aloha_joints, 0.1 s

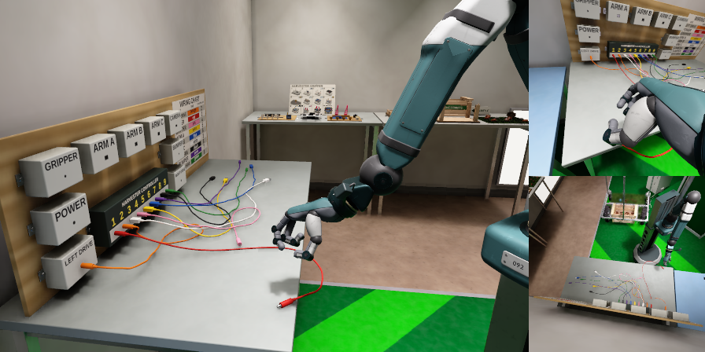R joints 42 20 138 -26 47, 443 -301 123, 53 11 -84, 20 -98 0, 15, tips 17 25 106, 17 68 108, 7 43 74. Torso joints 635. Base. Camera 799 215 491, -48 -82 -31, -86 51 -1
[0.739, 0.353, 2.403, -0.451, 0.824, 0.16, 0.017, 0.025, 0.106, 0.017, 0.068, 0.108, 0.007, 0.043, 0.074, 0.635, 0.000, 0.000, 0.000]

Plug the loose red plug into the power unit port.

[0.744, 0.380, 2.406, -0.481, 0.820, 0.16, 0.017, 0.026, 0.106, 0.018, 0.068, 0.108, 0.007, 0.043, 0.074, 0.635, 0.000, 0.000, 0.000]
